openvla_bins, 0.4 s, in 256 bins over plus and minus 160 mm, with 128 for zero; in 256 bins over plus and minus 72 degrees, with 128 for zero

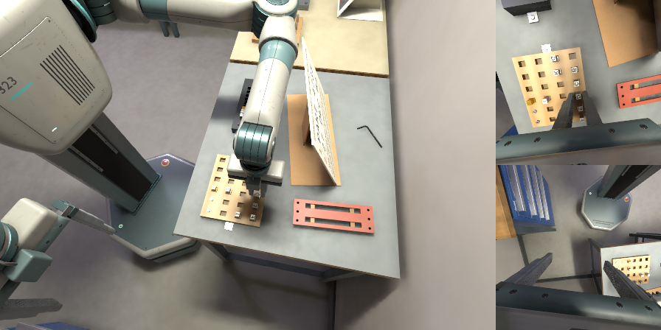R -295 175 452, 5 45 89, 44 -81 38, 128. L 27 75 731, 5 45 89, 98 15 -14, 22. Base. Camera 1540, -5 -45 -89

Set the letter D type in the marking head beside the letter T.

128 128 128 128 128 128 255 129 135 142 128 128 128 44 128 128 128
